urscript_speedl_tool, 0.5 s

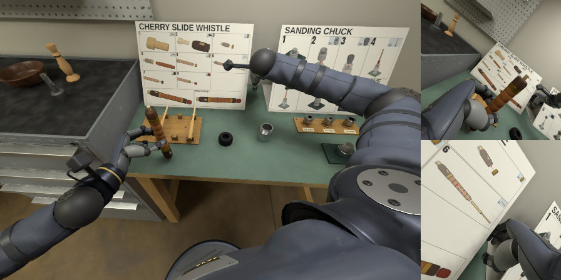R 181 395 597, 16 96 23, 20 -26 94, 25, tips 15 27 124, 23 68 125, 6 67 125, -10 40 66, -21 39 59. L -140 359 290, 81 25 53, 55 1 -84, 20, tips 15 -29 124, 23 -64 125, 7 -65 125, -10 -43 56, -22 -42 51. Base. Camera 1337, 0 79 62, 100 0 0

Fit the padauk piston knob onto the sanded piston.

speedl(in_tool([-0.001, 0.084, 0.087, 0.00, 0.00, 0.00]), a=5) # right
rq_move(180) # right
set_thumb([0.000, 0.000, 0.000]) # right
set_index([0.000, 0.000, 0.000]) # right
set_middle([0.000, 0.000, 0.000]) # right
set_ring([0.000, 0.000, 0.000]) # right
set_little([0.000, 0.000, 0.000]) # right
speedl(in_tool([0.000, 0.000, 0.000, 0.00, 0.00, 0.00]), a=5) # left
rq_move(241) # left
set_thumb([0.000, 0.000, 0.000]) # left
set_index([0.000, 0.000, 0.000]) # left
set_middle([0.000, 0.000, 0.000]) # left
set_ring([0.000, 0.000, 0.000]) # left
set_little([0.000, 0.000, 0.000]) # left
set_base([0.000, 0.000, 0.000])
